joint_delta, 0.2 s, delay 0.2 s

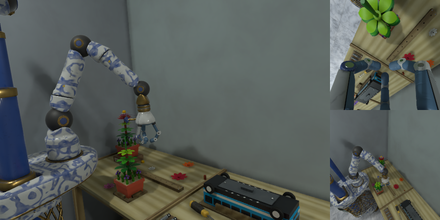R joints 17 18 -37 122 11 42 -53, 296 -296 253, -2 -6 -100, 99 -12 -1, 21, tips 0 -19 133, 16 9 132, -16 9 132. Torso joints 578. Base. Camera -552 -942 599, 83 53 -18, 53 -85 -6

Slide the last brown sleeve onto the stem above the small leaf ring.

R571670554354594468404499t500500500i499500500m501499500 B500500500
